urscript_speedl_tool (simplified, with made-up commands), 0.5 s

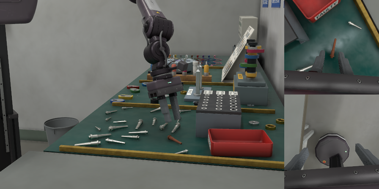R -489 307 808, 0 100 0, -99 0 -13, 110. L 90 331 1092, 23 94 -24, -74 0 -68, 31. Base. Camera 1311, 0 23 97, 100 1 0

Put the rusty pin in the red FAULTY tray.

right: speedl(in_tool([0.000, 0.000, 0.000, 0.00, 0.00, 0.00]), a=5)
right: rq_move(0)
left: speedl(in_tool([-0.038, 0.007, 0.036, -0.07, 0.02, 0.23]), a=5)
left: rq_move(184)
set_base([0.000, 0.000, 0.000])
